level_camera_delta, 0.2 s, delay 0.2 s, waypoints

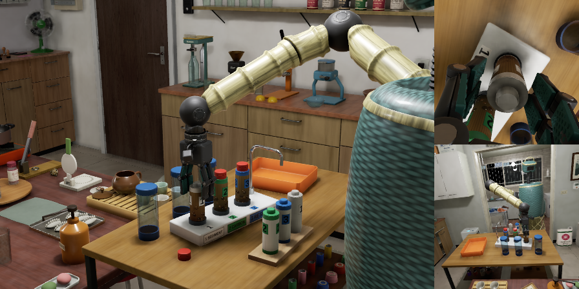R -63 582 1451, 1 100 0, -84 1 55, 61. Base. Camera 1616, 0 29 96, 100 1 0

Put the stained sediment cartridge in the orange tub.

R500499500500500500460 B501500500
